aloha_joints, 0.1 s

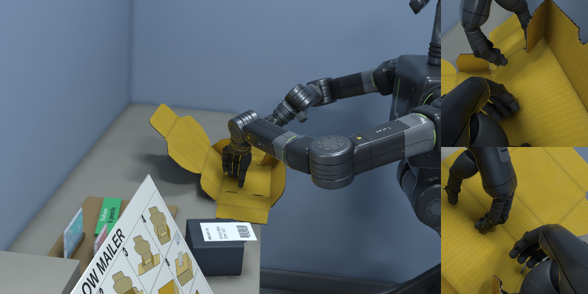R joints 61 40 -70 120 32 -79 60, 467 -93 864, 8 2 -100, 97 24 8, 47, tips 15 15 124, 21 78 125, 4 78 125, -12 78 121, -27 80 109. L joints 77 28 -82 82 94 -57 -35, 510 27 838, 0 3 -100, -14 99 3, 47, tips 15 -16 124, 21 -78 125, 5 -78 125, -12 -78 122, -28 -80 109. Torso joints 262. Base. Camera 514 1469 1502, 4 -93 -37, -99 -8 8
[1.336, 0.482, -1.434, 1.426, 1.648, -0.994, -0.613, 0.49, 0.015, -0.016, 0.124, 0.021, -0.078, 0.125, 0.005, -0.078, 0.125, -0.012, -0.078, 0.122, -0.028, -0.080, 0.109, 1.060, 0.695, -1.214, 2.100, 0.550, -1.380, 1.052, 0.49, 0.015, 0.015, 0.124, 0.021, 0.078, 0.125, 0.004, 0.078, 0.125, -0.012, 0.078, 0.121, -0.027, 0.080, 0.109, 0.262, 0.000, 0.000, 0.000]

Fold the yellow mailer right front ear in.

[1.332, 0.475, -1.452, 1.417, 1.629, -1.000, -0.607, 0.51, 0.015, -0.016, 0.125, 0.021, -0.081, 0.125, 0.005, -0.078, 0.125, -0.012, -0.078, 0.122, -0.028, -0.080, 0.109, 0.991, 0.827, -1.194, 2.192, 0.392, -1.215, 1.068, 0.50, 0.016, 0.015, 0.124, 0.021, 0.078, 0.125, 0.004, 0.078, 0.126, -0.012, 0.077, 0.121, -0.027, 0.081, 0.109, 0.262, 0.000, 0.000, 0.000]
